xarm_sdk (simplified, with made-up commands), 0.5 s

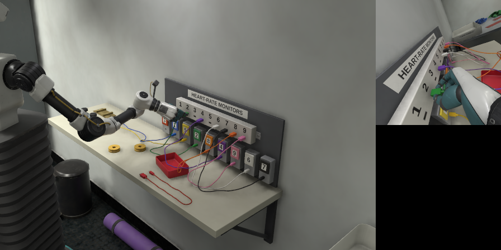R 510 -650 1063, 77 -46 -45, -53 -85 -3, 4, tips 12 35 123, 15 62 125, 7 45 63, -10 42 56, -22 42 51. Base. Camera -1220 -1360 1829, 85 34 -41, 37 -93 1
arm.set_servo_cartesian([510.1, -649.8, 1062.9, -175.7, -63.0, -35.6])
arm.set_gripper_position(32)
arm.move_thumb(12.0, 35.2, 123.3)
arm.move_index(15.2, 62.4, 125.3)
arm.move_middle(6.8, 45.2, 62.7)
arm.move_ring(-10.4, 42.2, 56.4)
arm.move_little(-21.8, 41.8, 51.0)
base.move(0.0, 0.0, 0.0)

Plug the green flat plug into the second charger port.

arm.set_servo_cartesian([516.3, -654.0, 1061.9, -176.1, -63.5, -34.9])
arm.set_gripper_position(0)
arm.move_thumb(18.9, 64.9, 109.5)
arm.move_index(21.1, 30.7, 110.1)
arm.move_middle(6.7, 44.5, 62.5)
arm.move_ring(-10.5, 42.4, 56.1)
arm.move_little(-21.1, 40.9, 51.6)
base.move(-0.2, 0.0, 0.0)
